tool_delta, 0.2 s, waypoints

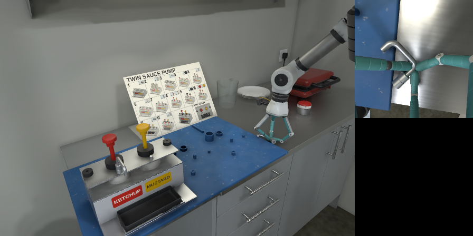R 366 546 833, -6 100 0, 98 6 21, 6, tips 0 -10 166, 7 6 167, -7 5 166. Base. Camera 525, -2 43 90, 100 6 0

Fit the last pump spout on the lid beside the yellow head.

R500499494500500500494t500507497i493494495m506495496 B500500500
